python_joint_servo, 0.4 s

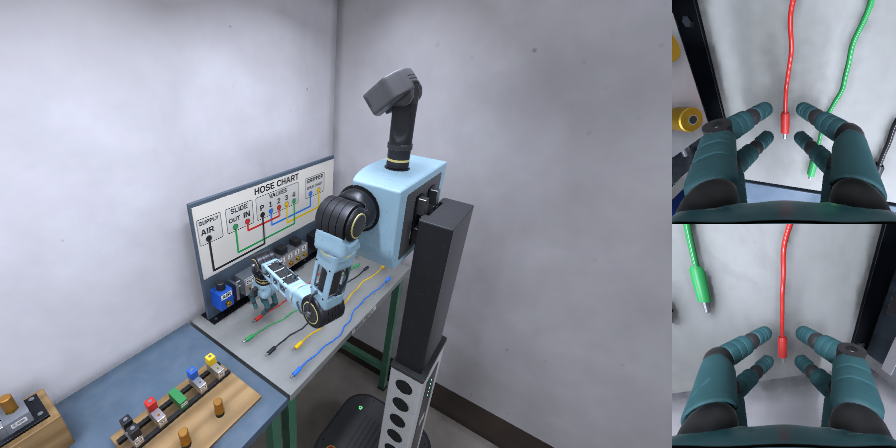R joints 1 12 18 88 14 -84 -16, 420 -398 52, 15 0 -99, 99 -4 15, 24, tips 19 -20 131, 19 20 131, -19 20 131, -19 -20 131. L joints 2 4 -13 92 5 -84 11, 439 166 54, 16 -6 -99, -99 3 -16, 24, tips 19 20 131, 19 -20 131, -19 -20 131, -19 20 131. Torso joints 926. Base. Camera -306 810 892, 50 -74 -45, -82 -58 4
right.servo_j([0.009, 0.205, 0.309, 1.531, 0.242, -1.461, -0.278])
right.gripper.move(0.024)
right.move_thumb(0.019, -0.020, 0.131)
right.move_index(0.019, 0.020, 0.131)
right.move_middle(-0.019, 0.020, 0.131)
right.move_ring(-0.019, -0.020, 0.131)
left.servo_j([0.031, 0.061, -0.228, 1.612, 0.085, -1.458, 0.196])
left.gripper.move(0.024)
left.move_thumb(0.019, 0.020, 0.131)
left.move_index(0.019, -0.020, 0.131)
left.move_middle(-0.019, -0.020, 0.131)
left.move_ring(-0.019, 0.020, 0.131)
torso.move(0.926)
base.move(0.000, 0.000, 0.000)

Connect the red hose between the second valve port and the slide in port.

right.servo_j([0.159, 0.238, 0.265, 1.232, 0.232, -1.462, -0.293])
right.gripper.move(0.025)
right.move_thumb(0.019, -0.020, 0.132)
right.move_index(0.019, 0.021, 0.131)
right.move_middle(-0.019, 0.021, 0.131)
right.move_ring(-0.019, -0.021, 0.131)
left.servo_j([0.176, 0.025, -0.227, 1.319, 0.105, -1.470, 0.180])
left.move_thumb(0.019, 0.020, 0.132)
